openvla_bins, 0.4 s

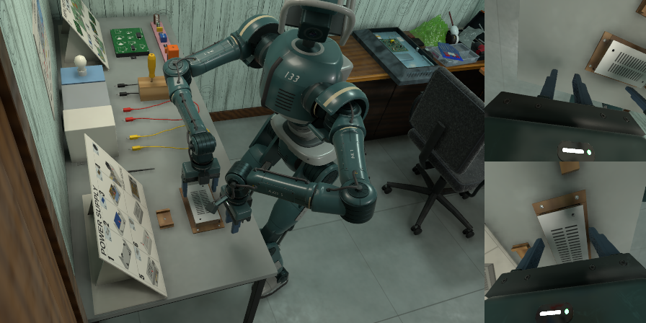R -139 94 1409, -12 70 71, 94 -15 31, 86. L -30 184 1268, -11 71 70, -42 -67 61, 30. Base. Camera 1129, 12 -70 -70

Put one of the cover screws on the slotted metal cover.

136 78 78 129 129 128 193 128 128 128 128 128 128 70 128 128 128
